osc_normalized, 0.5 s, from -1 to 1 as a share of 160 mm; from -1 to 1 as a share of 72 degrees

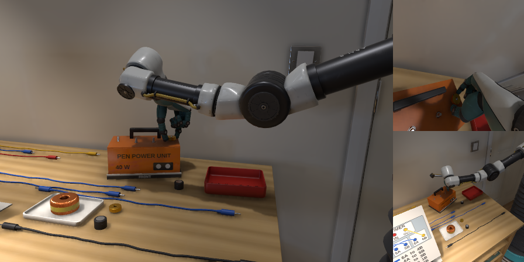R 496 -560 926, 0 0 -100, -69 -73 0, 16, tips 15 25 124, 15 69 125, 6 44 73, -10 40 66, -22 39 59. Base. Camera 454 262 1138, -4 -97 -23, -100 3 3

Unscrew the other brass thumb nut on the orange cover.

[-0.003, -0.001, 0.001, 0.001, 0.002, 0.035, 1.00, 0.013, 0.120, -0.031, 0.019, -0.120, -0.035, 0.001, -0.002, -0.015, 0.000, -0.001, -0.016, 0.002, 0.003, -0.014, 0.000, 0.000, 0.000]
